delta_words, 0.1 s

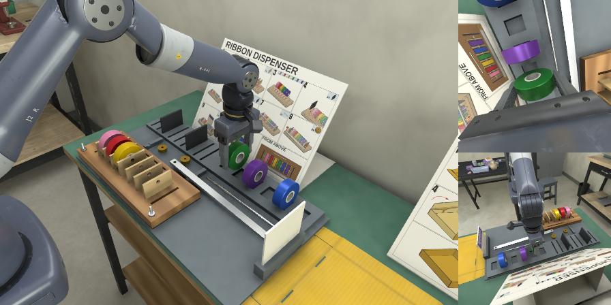R 26 551 698, 0 100 0, -72 0 -69, 73. Base. Camera 637, 1 61 79, 100 -1 0

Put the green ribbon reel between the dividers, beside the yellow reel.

R left 41 up 24 near 2 close 9 B500500500
